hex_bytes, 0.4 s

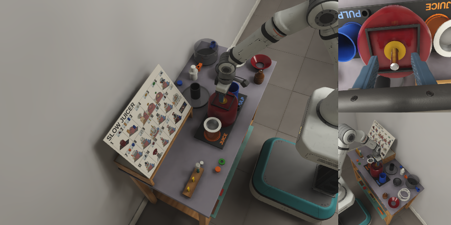R 144 980 696, -1 100 1, -48 0 -88, 50. Camera 1177, -10 84 53, 99 12 0

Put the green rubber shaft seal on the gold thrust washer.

83988D5D17FC7FA88F943
